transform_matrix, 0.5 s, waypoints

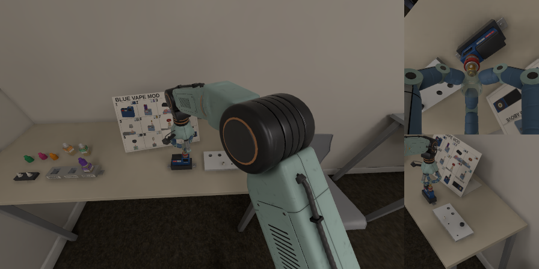R 510 266 989, 0 0 -100, 93 37 0, 21, tips 0 -19 132, 16 9 132, -15 9 131. Camera 56 206 1498, 73 -3 -69, -4 -100 0
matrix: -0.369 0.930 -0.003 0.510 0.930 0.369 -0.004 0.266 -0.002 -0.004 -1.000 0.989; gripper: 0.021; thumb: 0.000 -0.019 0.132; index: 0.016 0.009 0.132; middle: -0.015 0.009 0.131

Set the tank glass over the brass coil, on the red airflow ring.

matrix: -0.369 0.930 -0.003 0.510 0.930 0.369 -0.003 0.267 -0.002 -0.004 -1.000 0.979; gripper: 0.006; thumb: 0.000 -0.013 0.129; index: 0.008 0.003 0.127; middle: -0.008 0.005 0.127
